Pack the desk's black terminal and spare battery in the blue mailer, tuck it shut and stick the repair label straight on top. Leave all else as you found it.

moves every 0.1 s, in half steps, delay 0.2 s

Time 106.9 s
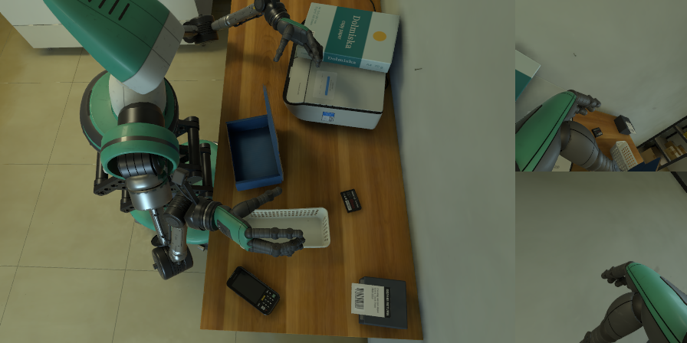C567 R501660298595506531531460414096t515488623i521606624m504606625r487607622l472604602e420747290 L511700423490516402401500510096t515512623i521394624m504394625r487393622l472396602e429746499

hold
R498492498e514500509 L498490500e497486507
R494474499e534494527 L496472501500500498500e493460514
R492456500500500498500e546480541 L496454501e487436515
R494450499e542468544 L496448499e486428511
R500454500e538464545 L498454500e488432509
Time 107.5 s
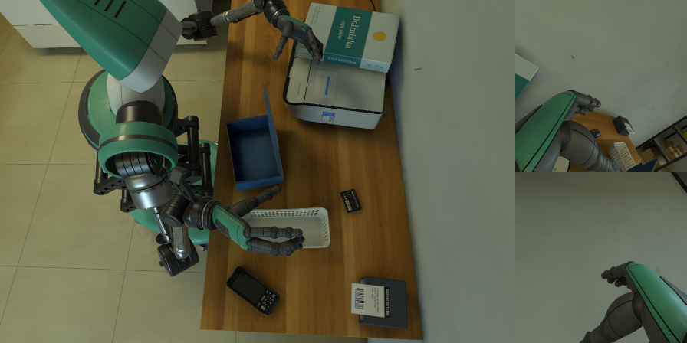C567 R500656298595506531531460414096t515488623i521606624m504606625r487607622l472604602e424747293 L511696423490516402401501510096t515512623i521394624m504394625r487393622l472396602e428742501

R504464501e533468548 L502464502e487440505
R508480500500500502500e524480552 L504482501500500502500e486454501
R508496500e520494543 L504500501e490476502
R504504501500500502500e513500522 Le497494503
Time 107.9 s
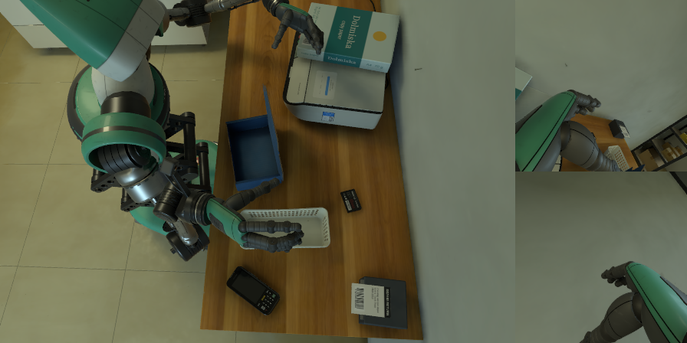C567 R500647298595505531531459414096t515488623i521606624m504606625r487607622l472604602e432740302 L511686423490516402401501510096t515512623i521394624m504394625r487393622l472396602e426727502

hold
hold
hold
hold
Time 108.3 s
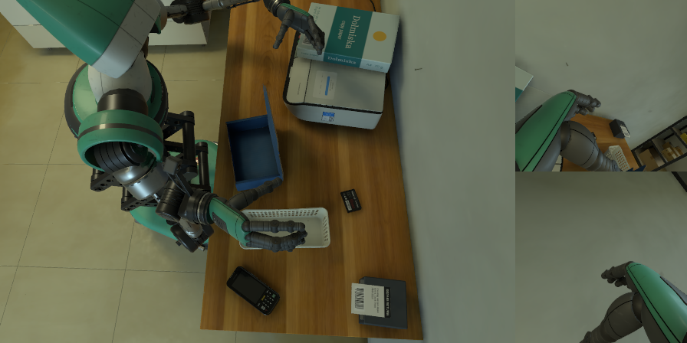C567 R501647298595506531531460414096t515488623i521606624m504606625r487607622l472604602e435739308 L511688423490516402401500510096t515512623i521394624m504394625r487393622l472396602e424724503

B497496503
R500498500 B493490507
B489484511
B485479514
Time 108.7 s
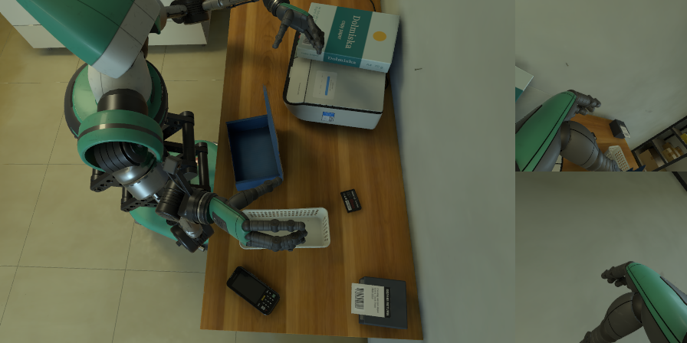C567 R501647298595507532532460414096t515488623i521606624m504606625r487607622l472604602e435739308 L511688423490515402400500510096t515512623i521394624m504394625r487393622l472396602e424724502

B481473518
B478468522
B476465525
B473462527
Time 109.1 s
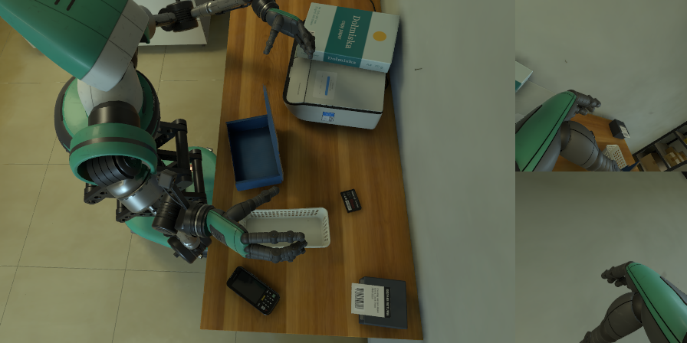C567 R500647293593506536535460416096t515488623i521606624m504606625r487607622l472604602e434739300 L503687418495515401400501505096t515512623i521394624m504394625r487393622l472396602e415724495

B471459529
B471456530
B470455531
B470456531
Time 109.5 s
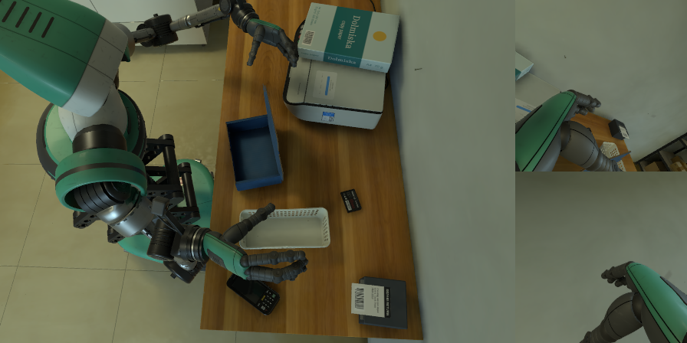C567 R499647285590506544542460419096t515488623i521606624m504606625r487607622l472604602e432739287 L492687410503515401400501497096t515512623i521394624m504394625r487393622l472396602e398724479

B470457530
B472458528
B473461527
B476464525
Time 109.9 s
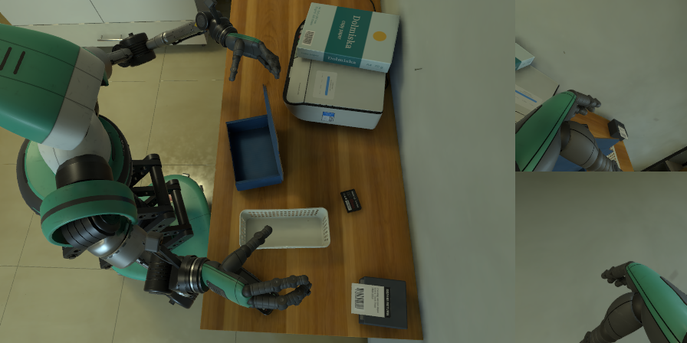C567 R498647275585506552550460423096t515488623i521606624m504606625r487607622l472604602e432739272 L480687399512516402401501488096t515512623i521394624m504394625r487393622l472396602e380724460

B478468522
B481473519
B484479516
B489484512
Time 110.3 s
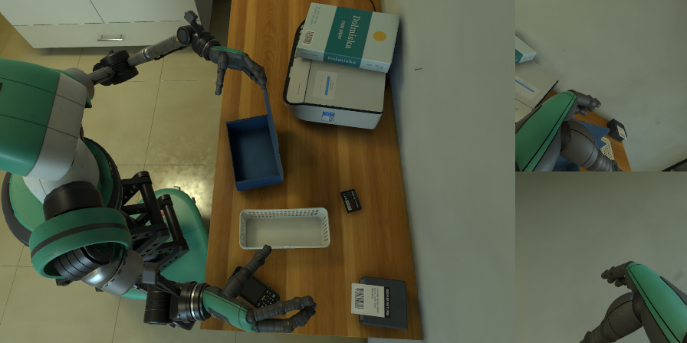C567 R499647267581506558555460427096t515488623i521606624m504606625r487607622l472604602e433739259 L472687389519516403402501480096t515512623i521394624m504394625r487393622l472396602e367724442

B493490507
B497495503
hold
hold
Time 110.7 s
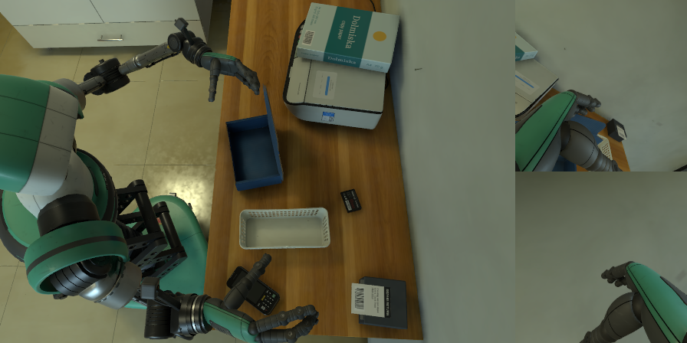C567 R499647264580506560557460428096t515488623i521606624m504606625r487607622l472604602e434739253 L469687386522516404403501477096t515512623i521394624m504394625r487393622l472396602e361724434

hold
hold
hold
hold
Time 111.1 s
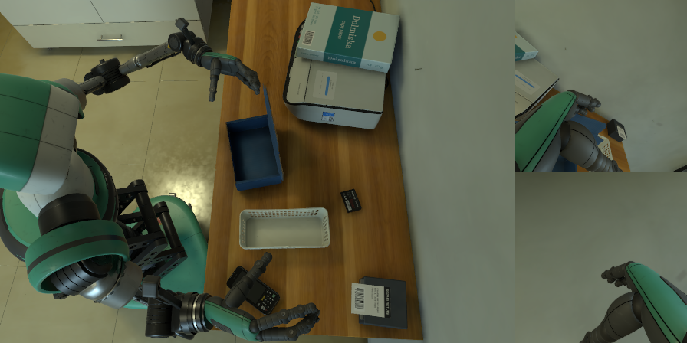C567 R500647265579506560557460429096t515488623i521606624m504606625r487607622l472604602e434739253 L469687386522516404403501477096t515512623i521394624m504394625r487393622l472396602e361724434

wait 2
Rr500499500
Ri501500500m501500500r500482501l500495503
Ri502500500r501452490l503467506
Ri502500500m502500500r502439461l507440489
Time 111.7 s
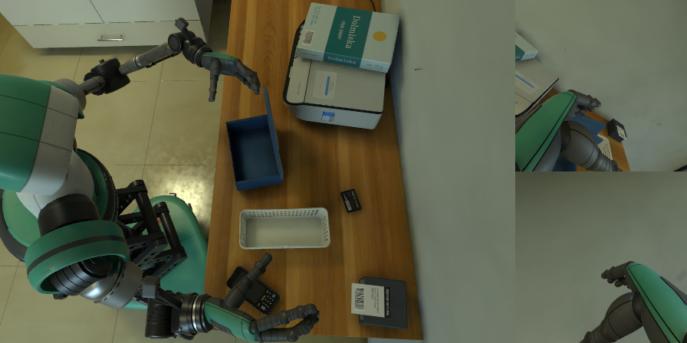C567 R500647265580506560557460429096t515488623i521606624m504606625r487605622l472604602e434739253 L469687386522516404403501477096t515512623i521394624m504394625r487393622l472396602e361724434

Rr502459450l507445459
Rr501485464l502474455
Rr501498482l501496474
Rl500501491
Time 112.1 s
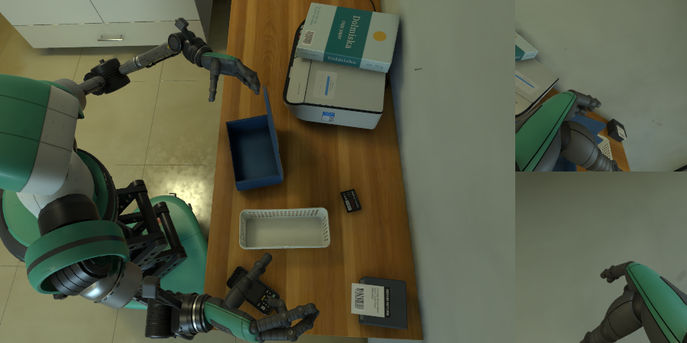C567 R500647265580506560557460429096t515488623i523605624m506606625r489541578l479538578e434739253 L469687386522516404403501477096t515512623i521394624m504394625r487393622l472396602e361724434

Rt500502501i500497501m500498500r500500495l501500496
R498506500498498500500t500504501i500495501
R496514498494494501500t500514504i500490503m500493501r500500497l501500497
R494530497487486505500t500501500i501500500m500498500r500501500l500500499
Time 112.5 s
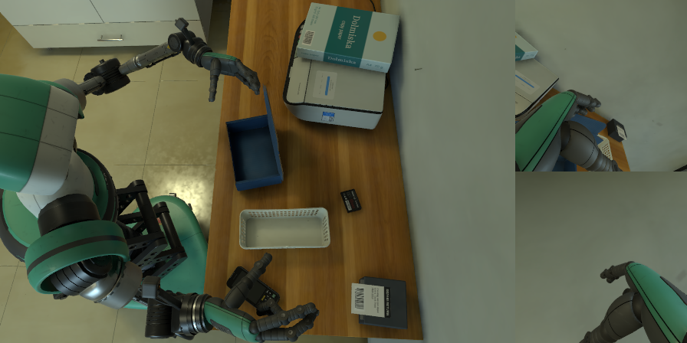C567 R500647265579506560557460429096t515489623i523604625m506605625r490540566l479539561e434739253 L469687386522516404403501477096t515512623i521394624m504394625r487393622l472396602e361724434

R494542497483480506500m500499500r500500501
R493552495479478506500t500495499i500503499l500500501
R491556495477476505500
R490560497477474507500
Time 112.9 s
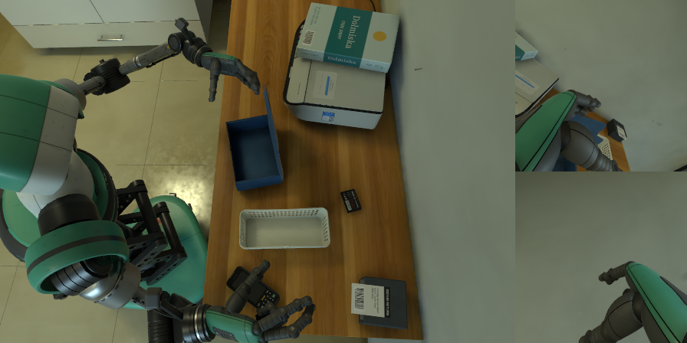C567 R498655264572515568566455440093t515492624i524599626m506602626r490540566l479539559e430742252 L469687386522516404403501477096t515512623i521394624m504394625r487393622l472396602e361724434

R490560497477474507500
R490558497475474507500
R490558497475474507500
R490558499477474507500
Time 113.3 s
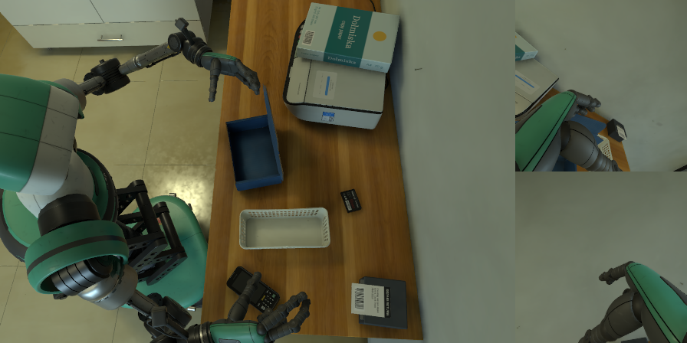C567 R496668264557531576578450462094t515491624i523600626m506602626r490540566l479539560e422745250 L469687386522516404403501477096t515512623i521394624m504394625r487393622l472396602e361724434

R492560499477474507500
R492560499475474507500
R492560499475474507500
R492558499477474507500
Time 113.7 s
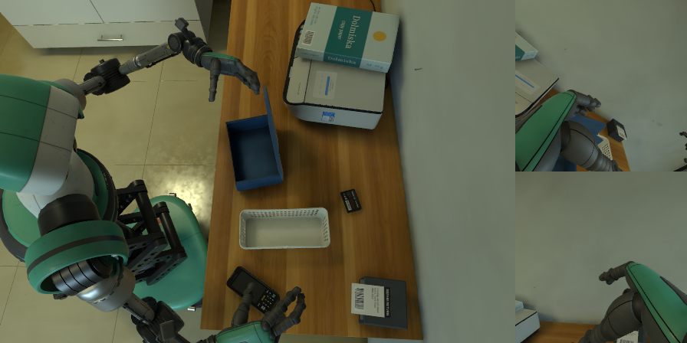C567 R493682264540547579585449487095t515491624i523600626m506602626r490540566l479539560e417746247 L469687386522516404403501477096t515512623i521394624m504394625r487393622l472396602e361724434

R490558499477474507500
R490560499475474507500
R492560501475474507500
R492560501477474507500
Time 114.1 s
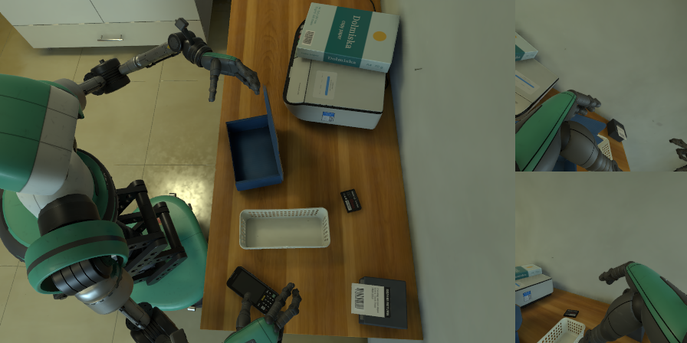C567 R490696263522563575588454513095t515491624i523600626m506602626r490540566l479539560e414745243 L469687386522516404403501477096t515512623i521394624m504394625r487393622l472396602e361724434

R492560501477474507500
R492558501475474507500
R492558501475474507500
R490560501475476507500
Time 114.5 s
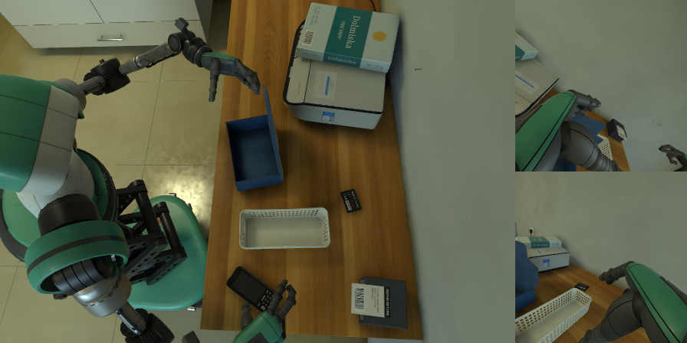C567 R488709263505576565585463537095t515491624i523600626m506602626r490540566l479539560e412744239 L469687386522516404403501477096t515512623i521394624m504394625r487393622l472396602e361724434

R490560501475476507500e484480466
R490560501477474507500e484476462
R492560501477474507500e491478471
R492560503475474507500e490474467
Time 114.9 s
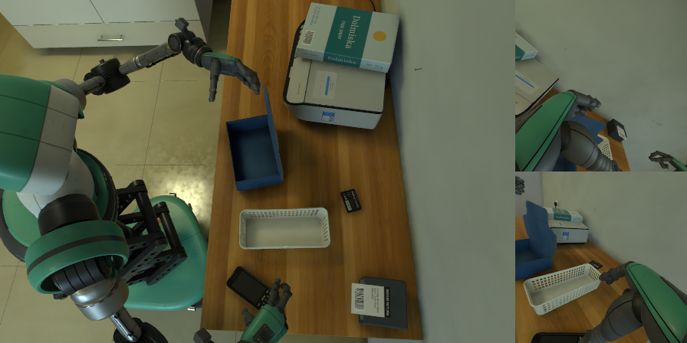C567 R485723263489586549577476559095t515491624i523600626m506602626r490540566l479539560e410741234 L469687386522516404403501477096t515512623i521394624m504394625r487393622l472396602e361724434

R491560505475474505500e490470463
R491558505477476505500
R491552505481480506500
R494544503487486505500
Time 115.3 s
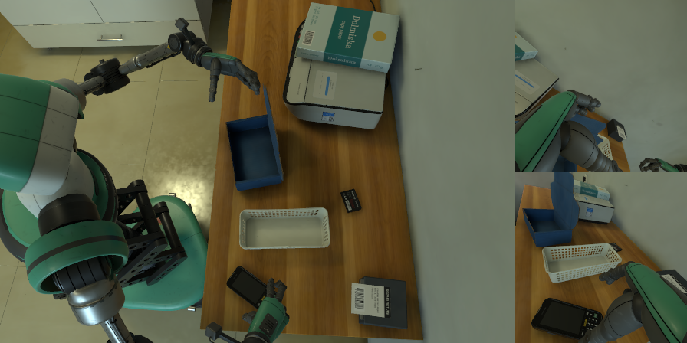C567 R483737263477592530565492576095t515491624i523600626m506602626r490540566l479539560e408735226 L469687386522516404403501477096t515512623i521394624m504394625r487393622l472396602e361724434

R496532502494492501500
R498516502
hold
hold
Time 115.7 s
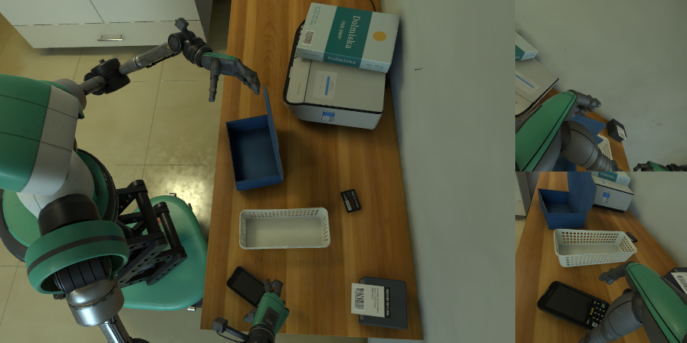C567 R481745263472594520557500582095t515491624i523600626m506602626r490540566l479539560e408733224 L469687386522516404403501477096t515512623i521394624m504394625r487393622l472396602e361724434

hold
R495508506t500501500i500502499
R493520511t500507502i500501500m500497500r500500499l500500499
R488534519498500500500t500501500i500503499m500499500r500501500l501500500
R485542524t500503501m500499500l501500500
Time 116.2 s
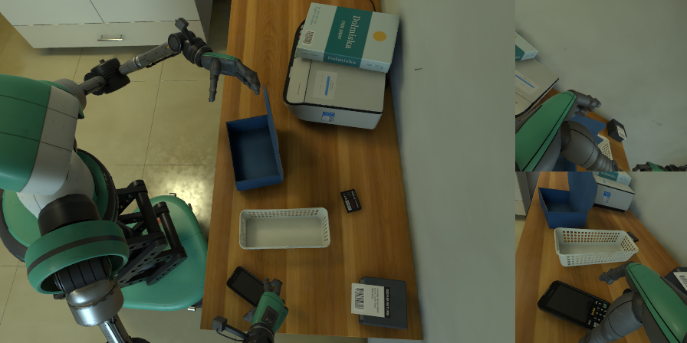C567 R481747264472594520558500582093t515492624i523599627m506602626r490540566l479539560e407734225 L469687386522516404403501477096t515512623i521394624m504394625r487393622l472396602e361724434

R485546524t500511501i500497500m500495500r500500498l500501498
R486544520t500502500i500497500m500497500r500499500l499500500
R491540511t500502500m500498500r500499500l500500501
R495534506t500511501i500493501m500493500r500501498l501500499
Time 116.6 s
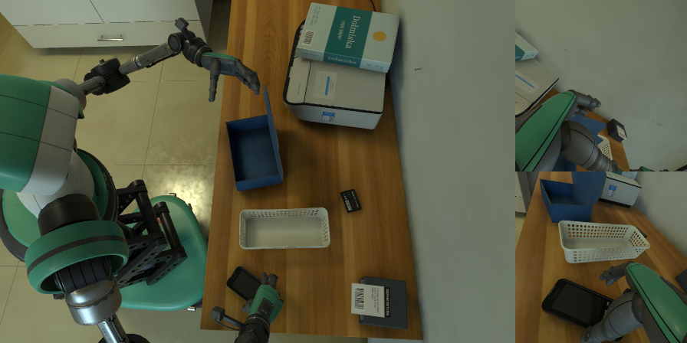C567 R478756269472594519557500582082t515501626i523599626m506598626r490540565l479539558e402737227 L469687386522516404403501477096t515512623i521394624m504394625r487393622l472396602e361724434

R500532502t500498500i501500500m500499500r500501500l501500500
R500532500t500505500i500497501m500496500r500501499l500500499
R500526500t500490498i500503499m500504500r500500502l500500501
R500520500t500493498
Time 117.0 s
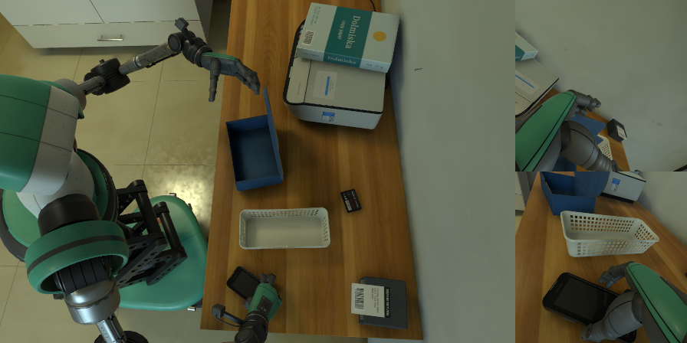C567 R477764270472594520558500582077t515503626i524596626m506594626r490540565l479539559e399739228 L469687386522516404403501477096t515512623i521394624m504394625r487393622l472396602e361724434

R498516500m500505500
Rt500502500i500497500m499495501
Rt500504500i500496500m499494501
Rt500504500i500496500
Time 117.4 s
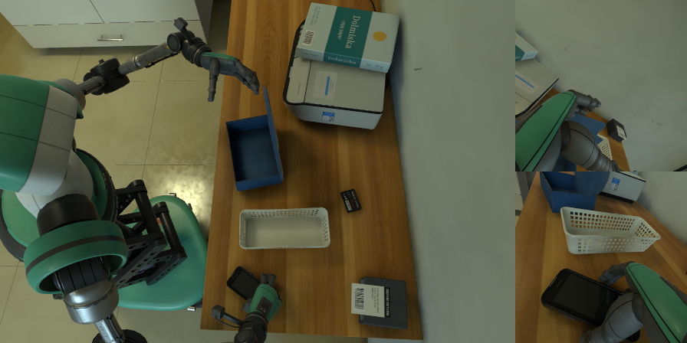C567 R477766270474594521558498582084t515497624i524597626m507594624r490540566l479539559e398740229 L468687386522516404403501477096t515512623i521394624m504394625r487393622l472396602e361724434

Rt500504500i500496500m499494502
Rt500505500i500496500
Ri500496500m499494501
Rt499504500i500496500
Rt499505500i500496500
Ri500496500
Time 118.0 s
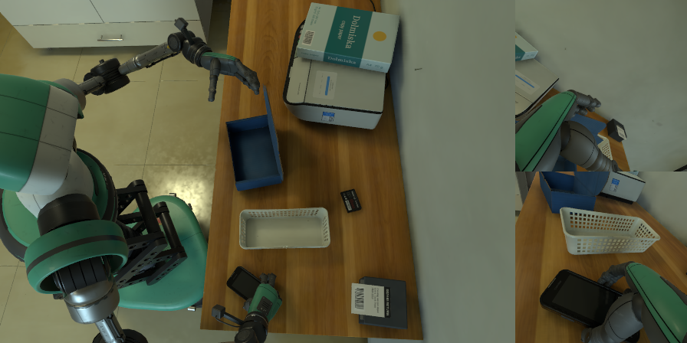C567 R477766270474594521558498582072t516503624i523588626m508591624r490540566l479539559e398740229 L468687386522516404403501477096t515512623i521394624m504394625r487393622l472396602e361724434

Rt499500500i500496500
Rt500501500i500501500m499499501
Rt500511500i500497500m499494501r500500499l500500499
Rt500521499i500492499m498490500r500500497l500500497
Rt501528498i499487499m498485500l501500497
Ri499486499r500500497
Rt501526497i499482499m499487500r500500497l501501498
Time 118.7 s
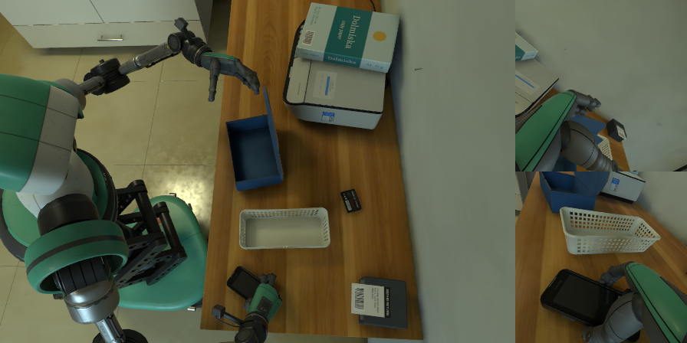C567 R477766270474594521558498582067t516506624i524586625m508592624r490540565l479539558e398740229 L468687386522516404403501477096t515512623i521394624m504394625r487393622l472396602e361724434

Rr500500497l500500498
Rr500500497l500500498
Ri498482498r500500497l500500498
R496506498 L497500506
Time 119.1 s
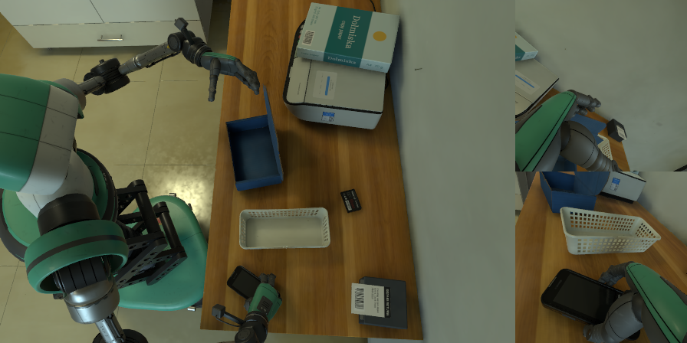C567 R477766270474594521558498582063t515508625i524586626m508587624r490540561l479540555e398740229 L468687386522516404403501477096t515512623i521394624m504394625r487393622l472396602e361724434

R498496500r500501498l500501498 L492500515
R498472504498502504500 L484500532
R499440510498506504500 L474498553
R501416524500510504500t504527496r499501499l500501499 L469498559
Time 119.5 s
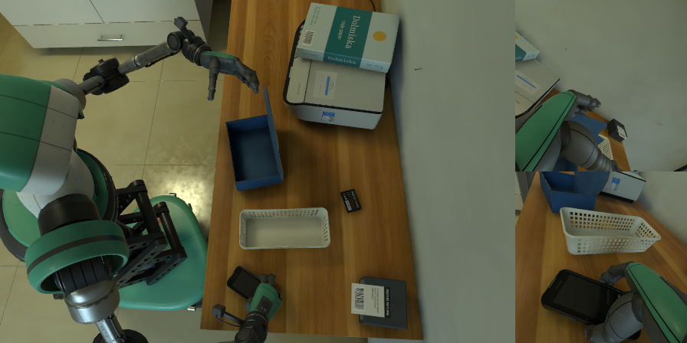C567 R477766270473594520558499582063t514508625i524586625m507587625r490540558l479540553e398740229 L468687388522516404403501477096t515512623i521394624m504394625r487393622l472396602e360724434

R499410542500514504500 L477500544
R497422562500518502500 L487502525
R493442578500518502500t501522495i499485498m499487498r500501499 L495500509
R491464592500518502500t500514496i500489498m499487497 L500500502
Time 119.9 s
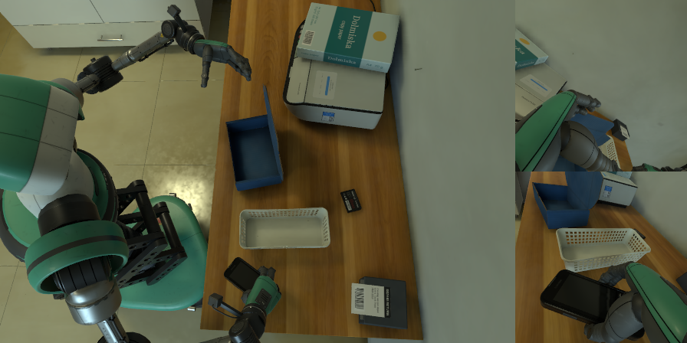C567 R477750276472594521563501577044t516520624i523578625m507580625r490542557l478541551e403738228 L462687398523516404403501477096t515512623i521394624m504394625r487393622l472396602e354724436

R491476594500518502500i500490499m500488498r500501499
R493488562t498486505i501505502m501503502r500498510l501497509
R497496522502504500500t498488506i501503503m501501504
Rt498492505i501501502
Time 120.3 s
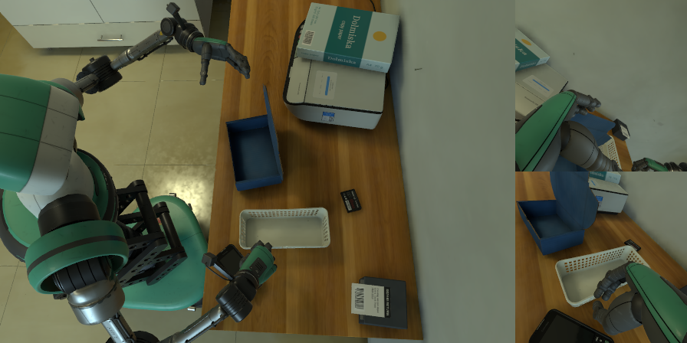C567 R475741294474594524573503568004t517543618i522560622m506564622r490543556l478542551e408737229 L462687399522516404403501477096t515512623i521394624m504394625r487393622l472396602e354724436

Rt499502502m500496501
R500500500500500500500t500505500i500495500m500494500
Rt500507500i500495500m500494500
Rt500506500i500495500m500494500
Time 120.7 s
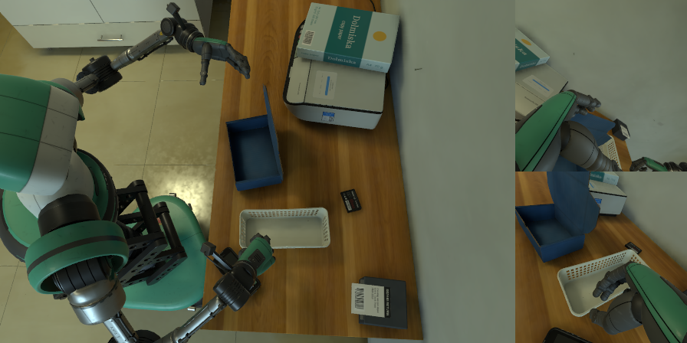C567 R475741297474593525574503567017t515532625i524563625m507565626r490540566l479539560e409737229 L462687399522516404403501477096t515512623i521394624m504394625r487393622l472396602e354724436

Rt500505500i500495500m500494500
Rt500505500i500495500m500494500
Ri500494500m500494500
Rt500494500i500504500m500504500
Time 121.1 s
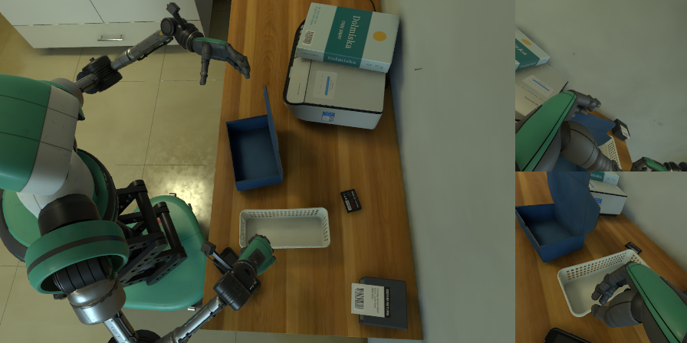C567 R475741297474593525574503567003t515539625i524557626m507558626r490540566l479539560e409737229 L462687399522516404403501477096t515512623i521394624m504394625r487393622l472396602e354724436

Rt500486500i500511500m500510499
Rt500484500i500512500m500514500
Rt500481500i500519500m500515500
Rt500481500i499513500m500516500
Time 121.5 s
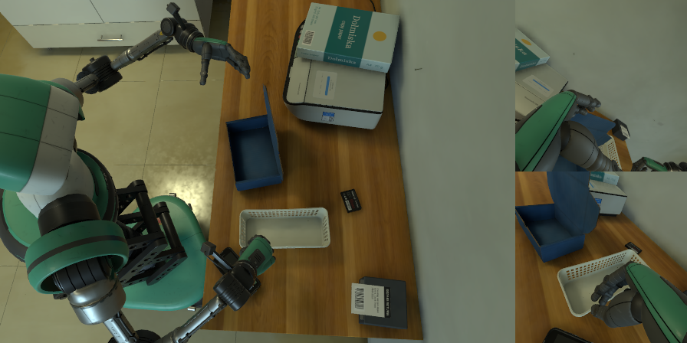C567 R475741297474593525574503567008t515536625i524558626m507559625r490540566l479539560e409737229 L462687399522516404403501477096t515512623i521394624m504394625r487393622l472396602e354724436

Rt500481499i500516500m500517500
Rt500483499i500518500m499515500
Rt500485499i500518499m500517500
Rt500484500i500519499m500520500
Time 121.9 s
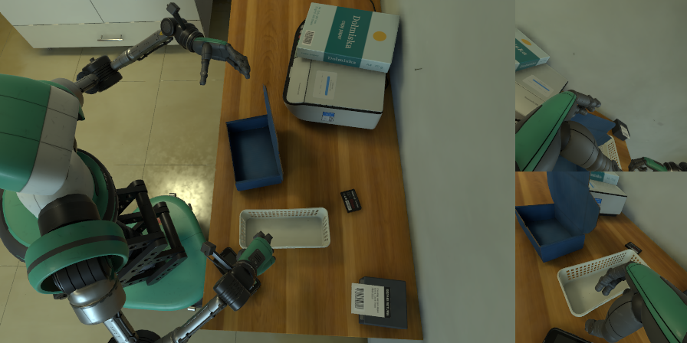C567 R475741297474593525574503567051t515512625i523577626m507579626r490540566l479539560e409737229 L462687399522516404403501477096t515512623i521394624m504394625r487393622l472396602e354724436

Rt500487499i500513499m500517499
Rt500491498m500510499
Rt500496499i500503499
Ri500503499
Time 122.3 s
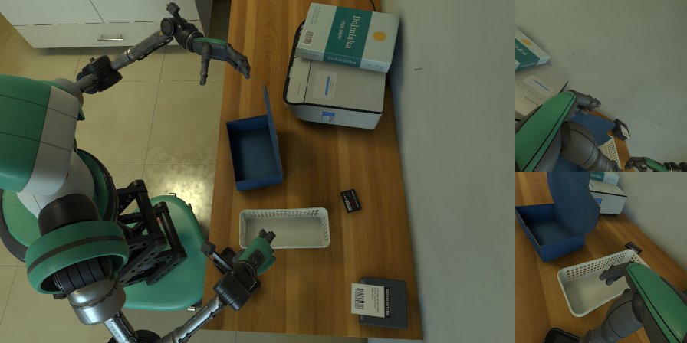C567 R475741297474593525574503567096t515492624i524602625m506603626r490540566l479539560e409737229 L462687399522516404403501477096t515512623i521394624m504394625r487393622l472396602e354724436

hold
Rt500504501i500499501m500496500
R497500494i500497501
R490500483
R480496463500500498500
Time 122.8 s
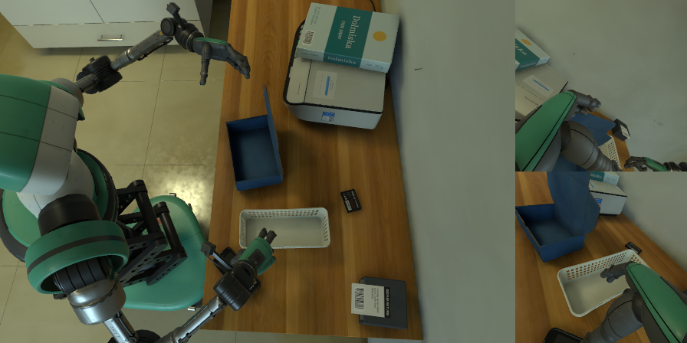C567 R475741297474593525574503567096t515489623i524606624m506605625r490540566l479539560e409737229 L462687399522516404403501477096t515512623i521394624m504394625r487393622l472396602e354724436

R470490442500498496500
R463498435
R463512439500498498500
R471524456
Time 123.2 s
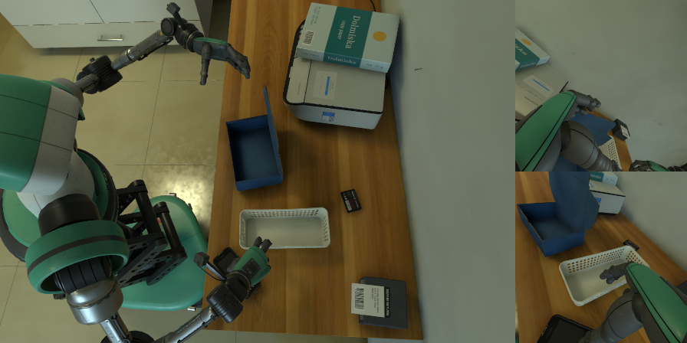C567 R471740289476594525574501567096t515492624i524603625m506603625r490540566l479539560e402738228 L462687399522516404403501477096t515512623i521394624m504394625r487393622l472396602e354724436

R484528480
R494520495
R498510500
hold
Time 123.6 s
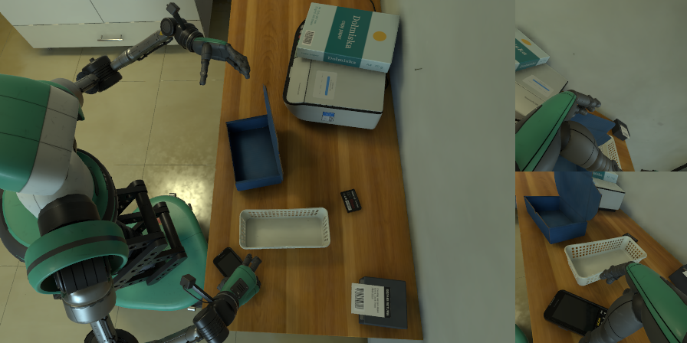C567 R465744280477594526574500567096t515492624i524603625m506603625r490540566l479539560e391740230 L462687399522516404403501477096t515512623i521394624m504394625r487393622l472396602e354724436

hold
Rt500501500i500499500m500499500
R498508502t500502500i500498500m500498500
R498520504
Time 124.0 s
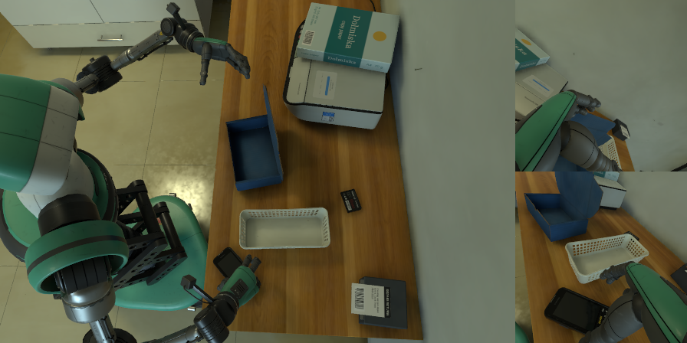C567 R465745280476594525574500567096t515492624i524603625m506602625r490540566l479539560e390740230 L462687399522516404403501477096t515512623i521394624m504394625r487393622l472396602e354724436

R495536507
R493546507t500503500i500497500m500497500
R491548507t500507502i500496501m500496501l500501499
R493544505t500502500i500498500m500497500
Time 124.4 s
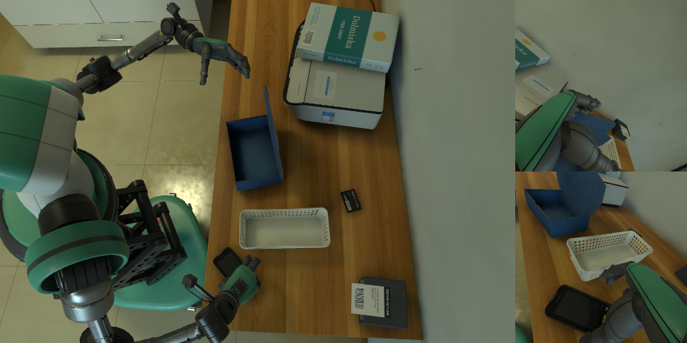C567 R464751281476594525574500568092t515494624i524600625m506601625r490540566l479539560e388741231 L462687399522516404403501477096t515512623i521394624m504394625r487393622l472396602e354724436

R498538504m500499500
R500534502
R498530500
R500530498
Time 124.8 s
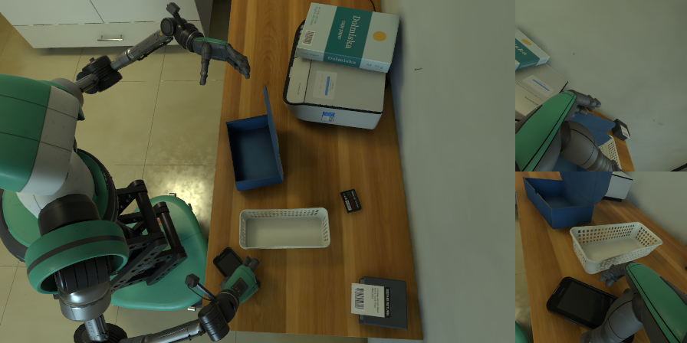C567 R463760282476594525574500568085t515497624i523597625m506597625r490540566l479539559e383742233 L462687399522516404403501477096t515512623i521394624m504394625r487393622l472396602e354724436

R500526500
R500518500
R498512500
Rt500504500i500497500m499496501
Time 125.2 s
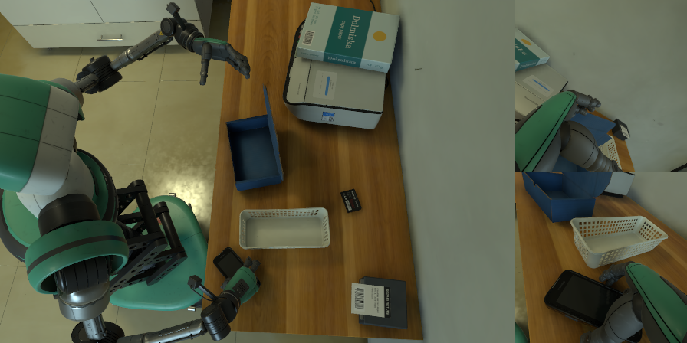C567 R464765283477594526574500567086t515497624i523597625m507596625r490540566l479539559e380743234 L462687399522516404403501477096t515512623i521394624m504394625r487393622l472396602e354724436

R498508500498500502500t500507500i500494500m499493501
hold
Rt500506500i500494500
Rt500506500i500494500
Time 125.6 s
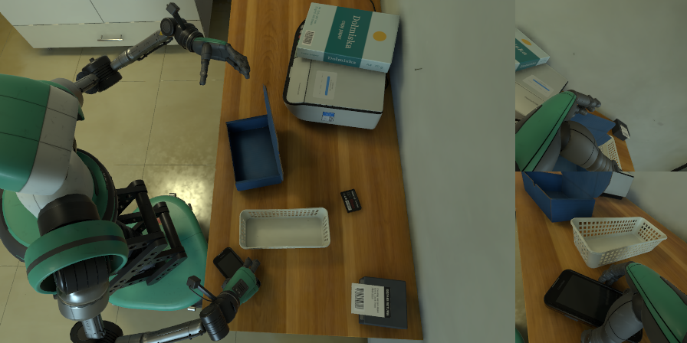C567 R464766283479594526574498567078t515502624i523593625m507596624r490540566l479539559e379743235 L462687399522516404403501477096t515512623i521394624m504394625r487393622l472396602e354724436

Rt500506500i500494500m499494501
Rt500501500i500494500m499498501
Rt500507500i500496500m499495501
Rt501523499i499489500m499487501r500500497l500500498
Rt502537494i499482499m499480499
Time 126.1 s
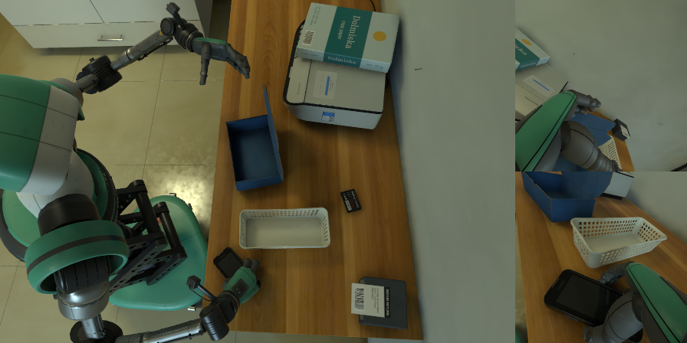C567 R464766283479594526574498567070t515506624i524587625m507596624r490540566l479539559e379743235 L462687399522516404403501477096t515512623i521394624m504394625r487393622l472396602e354724436

Rt503539492i499479498m499478498r500500497l501500497
Rt503538491i498473497r500500497
Rt504538490m499483498l501501498
Rr500500497l501501498
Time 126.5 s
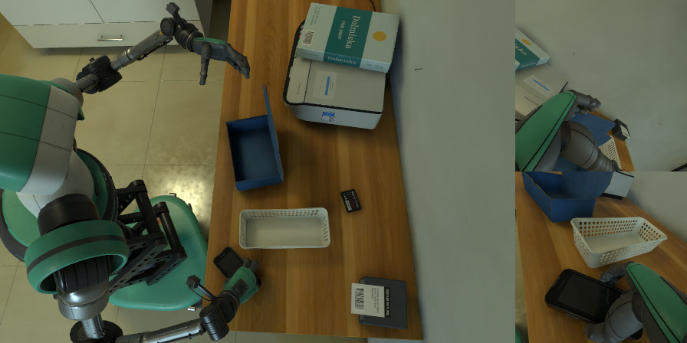C567 R464766283478594526574498567063t515511625i524588625m507589624r490540563l479539556e379743235 L462687400522516404403501477096t515512623i521394624m504394625r487393622l472396602e354724436

Ri498472496l500500498
R498506498m498483499r500501497l500500498
R498496496499498506500
R499480492r500501498l500501498
R502452486501496508500
R500426486503496510500i498474497r500501498
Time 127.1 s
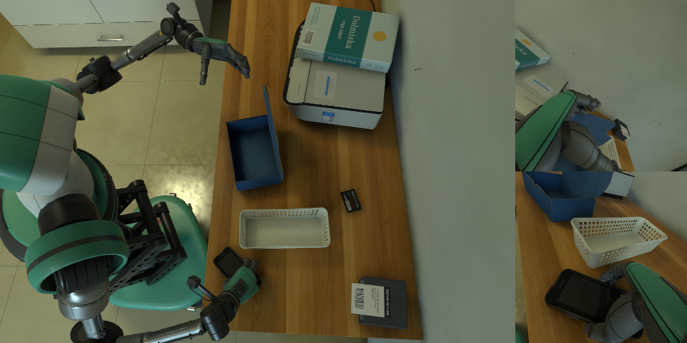C567 R463765282477594526574499568062t514511624i524588625m507589625r490541558l479540553e380743234 L462687400522516404403501477096t515512623i521394624m504394625r487393622l472396602e354724436

R487410488502496516500
R476412499504498519500
R483438538502502516500t505539491r499501499l500501499
R497466578501506512500
